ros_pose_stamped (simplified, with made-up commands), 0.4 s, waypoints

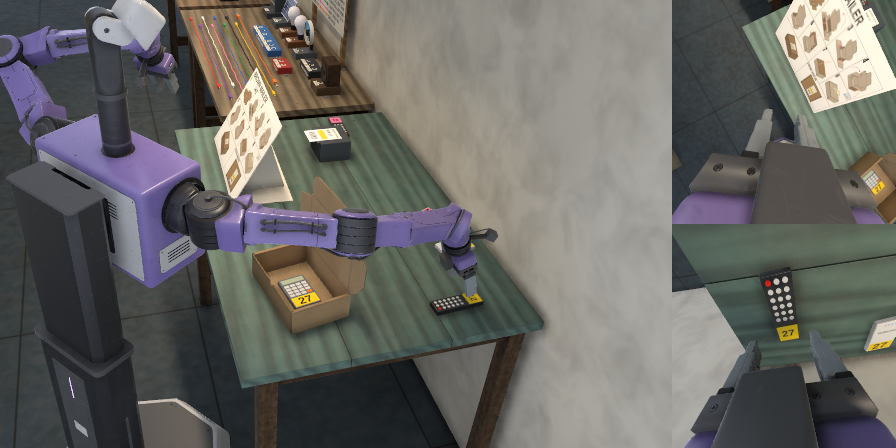R 581 -621 89, 25 -17 -95, 56 83 0, 71. L 448 280 383, 48 14 -87, 26 -97 -2, 34. Base. Camera -751 -1071 1229, 68 43 -59, 58 -81 7
right_pose: {position: {x: 0.5806, y: -0.6211, z: 0.0890}, orientation: {x: 0.287, y: 0.945, z: -0.046, w: 0.148}}
right_gripper: {position: 0.0712}
left_pose: {position: {x: 0.4484, y: 0.2800, z: 0.3835}, orientation: {x: -0.958, y: -0.125, z: -0.256, w: 0.041}}
left_gripper: {position: 0.0337}
base: {forward: 0.0000, left: 0.0000, turn_left: 0.000}

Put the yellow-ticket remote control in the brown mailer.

right_pose: {position: {x: 0.5881, y: -0.6199, z: 0.0185}, orientation: {x: 0.271, y: 0.950, z: -0.044, w: 0.150}}
left_pose: {position: {x: 0.4483, y: 0.2799, z: 0.3832}, orientation: {x: -0.958, y: -0.125, z: -0.255, w: 0.041}}
